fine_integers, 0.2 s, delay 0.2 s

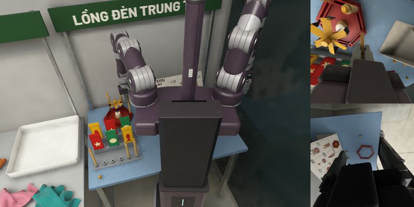R 260 -310 383, 0 0 -100, -93 -38 0, 94. L 416 354 152, -1 0 -100, 34 -94 0, 13. Base. Camera -665 77 1140, 72 6 -69, 4 -100 -5
26019,-31042,38345,-26078,17493,8,9400,41561,35426,15177,30916,5490,-98,1287,0,0,0

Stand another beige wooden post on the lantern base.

26040,-31039,38338,-26077,17493,-10,9400,41553,35425,14235,30918,5517,-79,0,-5,0,0
